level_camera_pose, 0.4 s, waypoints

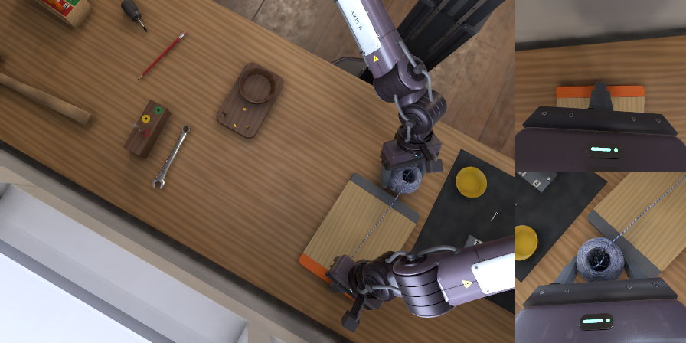R 356 808 89, 15 84 -52, -97 2 -26, 78. L 188 801 -159, -22 94 -27, -77 1 64, 0. Base. Camera 838, 1 99 13, 100 -1 0
R589702272515584448403502474078 L547700210478594473423501564000 B500500500

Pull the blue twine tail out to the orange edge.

R589702272515584448403501474070 L543702201476591466420501560000
